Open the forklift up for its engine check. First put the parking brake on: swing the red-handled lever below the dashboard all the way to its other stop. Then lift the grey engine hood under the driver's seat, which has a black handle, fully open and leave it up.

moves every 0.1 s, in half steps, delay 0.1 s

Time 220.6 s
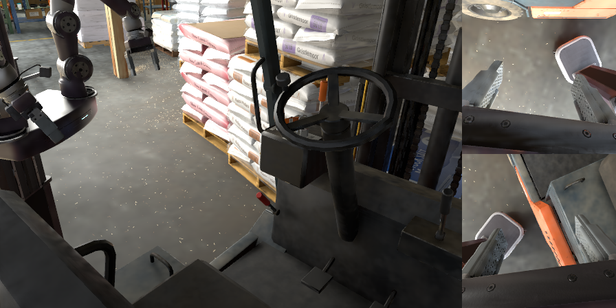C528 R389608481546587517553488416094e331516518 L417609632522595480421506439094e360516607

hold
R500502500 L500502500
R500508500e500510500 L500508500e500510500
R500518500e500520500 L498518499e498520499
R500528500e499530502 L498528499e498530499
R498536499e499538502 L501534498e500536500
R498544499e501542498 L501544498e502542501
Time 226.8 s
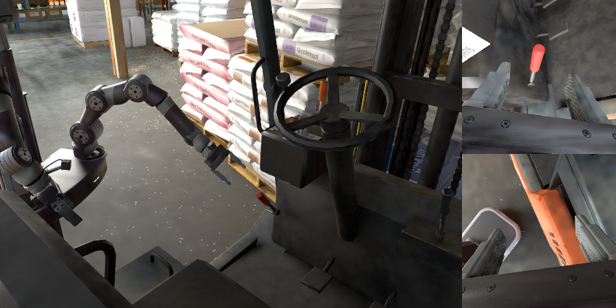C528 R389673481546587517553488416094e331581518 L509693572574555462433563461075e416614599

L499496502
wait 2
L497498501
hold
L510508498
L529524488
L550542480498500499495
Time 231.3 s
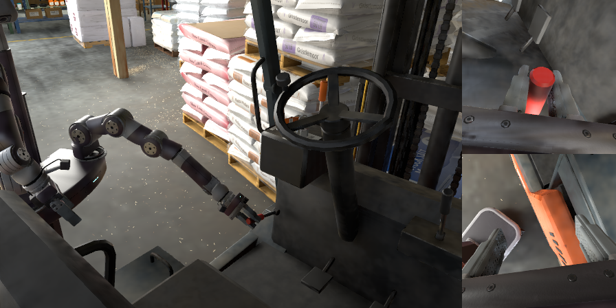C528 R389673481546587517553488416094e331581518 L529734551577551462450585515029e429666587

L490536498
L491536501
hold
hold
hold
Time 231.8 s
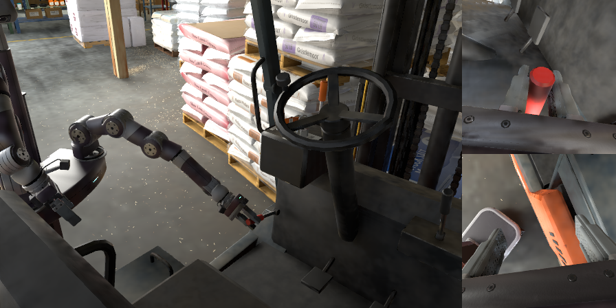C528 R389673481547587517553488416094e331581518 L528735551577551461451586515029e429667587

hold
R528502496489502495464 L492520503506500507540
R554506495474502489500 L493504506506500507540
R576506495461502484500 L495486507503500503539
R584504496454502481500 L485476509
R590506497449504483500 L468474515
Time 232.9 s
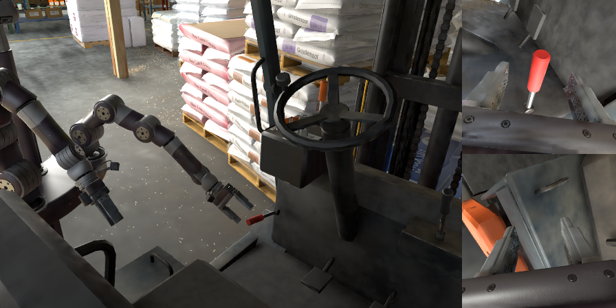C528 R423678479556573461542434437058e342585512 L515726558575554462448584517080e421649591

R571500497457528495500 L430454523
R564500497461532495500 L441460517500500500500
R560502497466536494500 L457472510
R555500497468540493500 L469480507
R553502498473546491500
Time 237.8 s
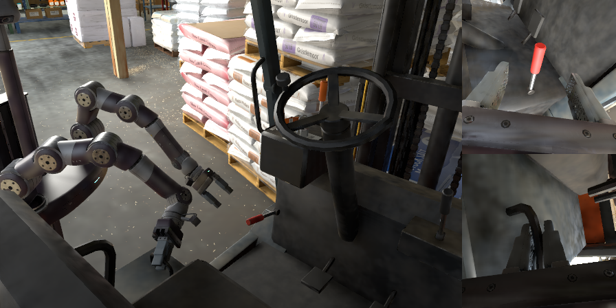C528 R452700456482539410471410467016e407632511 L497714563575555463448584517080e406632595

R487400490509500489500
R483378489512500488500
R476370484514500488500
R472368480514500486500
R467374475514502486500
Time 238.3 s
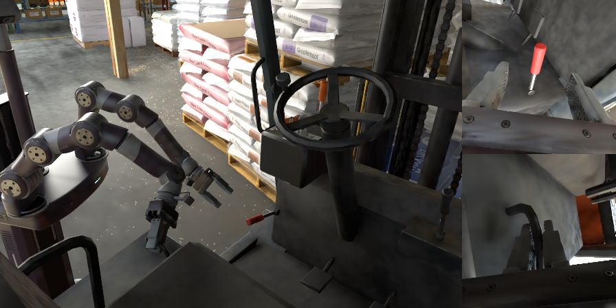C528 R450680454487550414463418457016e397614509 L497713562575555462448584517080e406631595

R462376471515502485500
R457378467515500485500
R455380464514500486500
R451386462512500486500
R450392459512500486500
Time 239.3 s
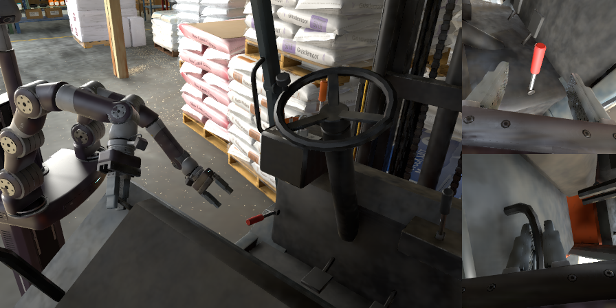C528 R436636437501573431445443439016e367589501 L497714563575555462448584517080e406632595

R467454480503500497500
R471464486501500498500
R474468489501500498500
R478472491
R479474493
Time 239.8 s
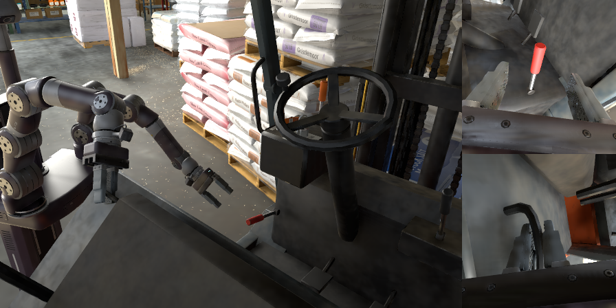C528 R432629433504576435443448436016e364588500 L497714563575555462448584517080e406632595

R479474493498500499500
R478472491
hold
hold
hold
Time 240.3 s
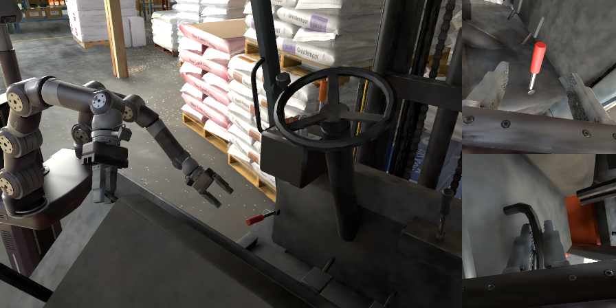C528 R432629433504576435443449436016e364588500 L498714563575555462448584517080e406632595

R480494490498500499523 L492494499
R482498492
R490500502502498501500
R504488512 L503502499
R505468530 L506502502
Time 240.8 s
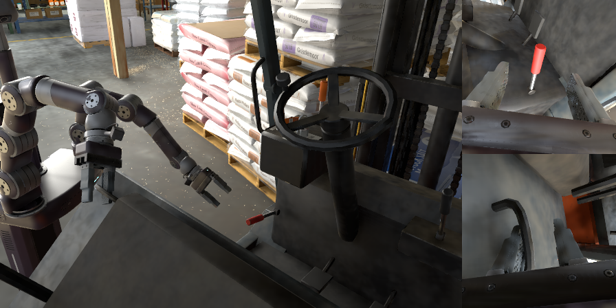C528 R429628432505575435442449437040e363587500 L496713562575554462448584517080e406632594

R499452545500500500522
R489436556
R481426561500500500533
R474426563
R471432559
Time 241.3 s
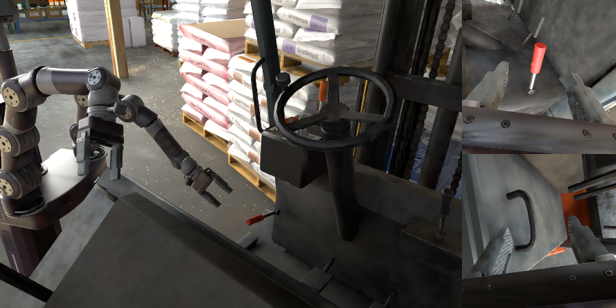C528 R428615443505575434443448436091e361586504 L497713563575554463448584517080e406632595

R474450548502502501500
R479464535
R488482519
hold
hold
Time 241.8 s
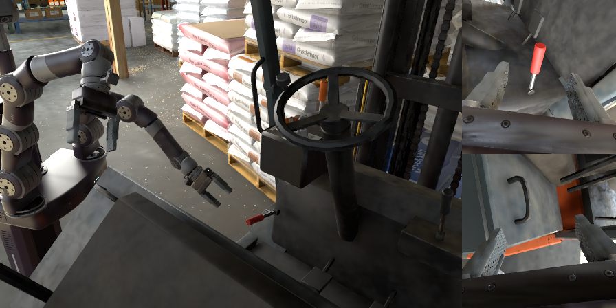C528 R423604454505576435443448436094e357584508 L497713563575554462448584517080e406632595

hold
hold
hold
hold
hold
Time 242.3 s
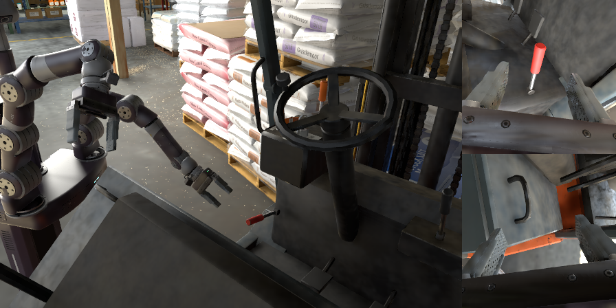C528 R423604454504576435443448436094e357584508 L497713563575554462448584517080e406632595

hold
hold
hold
hold
hold
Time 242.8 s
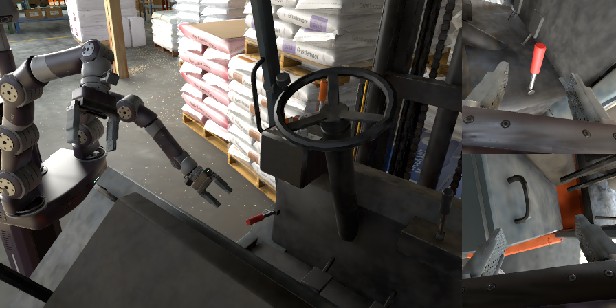C528 R423604454504576435443448436094e357584508 L497713563575554462448584517080e406632595

done
